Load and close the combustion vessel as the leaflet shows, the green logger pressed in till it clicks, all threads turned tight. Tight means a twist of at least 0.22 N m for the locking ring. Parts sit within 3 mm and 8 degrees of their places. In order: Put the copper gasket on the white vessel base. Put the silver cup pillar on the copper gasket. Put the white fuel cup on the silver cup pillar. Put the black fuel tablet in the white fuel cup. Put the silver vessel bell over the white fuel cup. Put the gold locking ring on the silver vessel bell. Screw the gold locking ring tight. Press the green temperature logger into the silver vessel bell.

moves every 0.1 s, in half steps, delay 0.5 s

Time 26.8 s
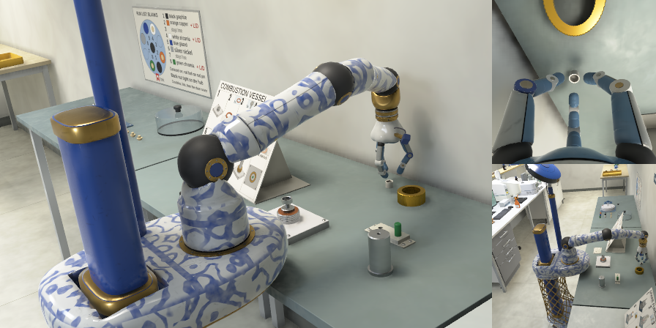C520 R583662646500600500402500520035t500474647i522513647m478512647e541580579

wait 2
R496514504
R495528508
R497532506
R498528504t500503500i497498500m503499500
R498520500t500506500i495497500m505498500
R500514500
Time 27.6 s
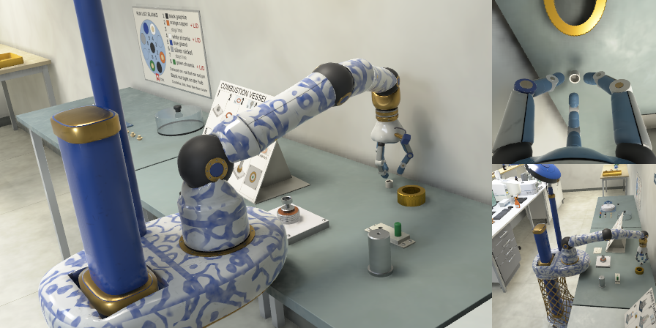C520 R583662646500600500402500520035t500474647i522513647m478512647e541580579

Rt500506500i495497500m505497500
Rt500506500i495497500m504497500
Rt500506500i495497500m504497500
Rt500506500i495497500m505497500
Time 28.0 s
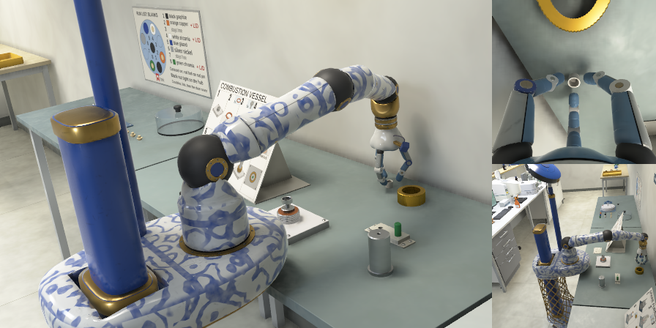C520 R583669647500600500402500520032t500476647i521512647m479512647e541584581

Rt500503498i496498498m503498498
Rt500505496i492495495m507496495
Rt500506496m508496495
hold
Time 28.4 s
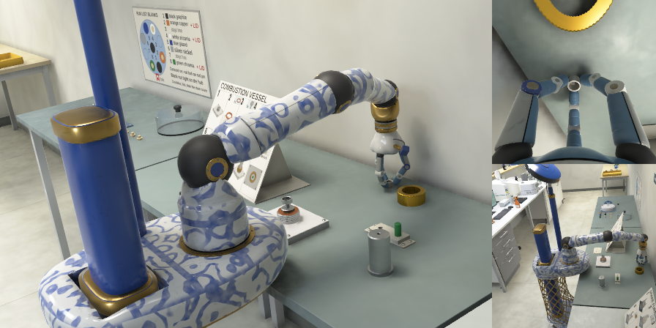C520 R583670647500600500402500520019t500483647i515509647m484509647e541584581

Rt500505498m507497497
hold
hold
hold
